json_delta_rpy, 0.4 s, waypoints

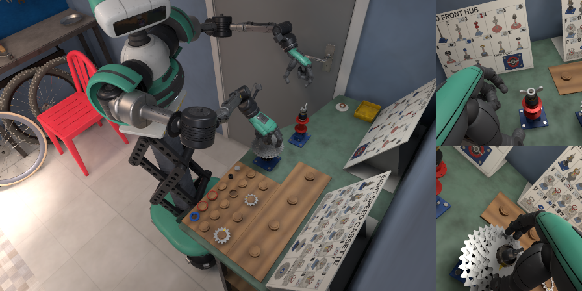R 446 -1 132, 2 0 -100, 95 -32 2, 71, tips 15 4 125, 24 89 126, 6 90 125, -10 42 58, -22 41 53. L 525 213 251, -8 -42 -90, -98 19 -1, 40, tips 15 -9 117, 15 -85 118, 6 -43 75, -9 -40 66, -21 -39 60. Base. Camera 567 -792 995, -26 62 -74, 95 28 -10

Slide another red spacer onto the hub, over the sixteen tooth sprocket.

{"right": {"position": {"x": 0.1, "y": 0.0, "z": 0.0}, "grip": 0.80, "thumb": {"thumb_x": 0.0, "thumb_y": -2.8, "thumb_z": 0.0}, "index": {"index_x": 0.0, "index_y": 3.4, "index_z": 0.0}, "middle": {"middle_x": 0.0, "middle_y": 2.5, "middle_z": 0.0}, "ring": {"ring_x": 0.7, "ring_y": -3.0, "ring_z": 6.0}, "little": {"little_x": 0.8, "little_y": -2.0, "little_z": 3.8}}, "left": {"position": {"x": 0.1, "y": -0.1, "z": 0.0}, "thumb": {"thumb_x": 0.5, "thumb_y": -0.5, "thumb_z": 0.0}, "index": {"index_x": 0.4, "index_y": 0.5, "index_z": -0.5}, "middle": {"middle_x": 0.0, "middle_y": 0.0, "middle_z": -0.1}, "ring": {"ring_x": 0.0, "ring_y": 0.0, "ring_z": -0.9}, "little": {"little_x": 0.2, "little_y": 0.1, "little_z": 0.0}}}
